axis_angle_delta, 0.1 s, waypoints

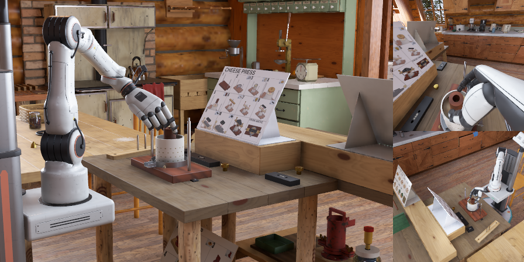R 533 100 169, 56 -4 -83, -8 -100 -1, 38, tips 21 26 176, 21 107 178, 9 62 99, -14 58 89, -31 56 80. Base. Camera -691 -1715 567, 59 79 -18, 80 -60 0

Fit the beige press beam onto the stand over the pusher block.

position: 0.0 0.0 0.0; rotation: -0.51 0.86 0.01 0.5; gripper: 3.8; thumb: 0.0 0.0 0.0; index: 0.0 0.1 0.0; middle: 0.0 0.0 0.6; ring: 0.0 0.0 0.1; little: 0.1 0.1 0.1
base: 0.0 -0.1 0.0
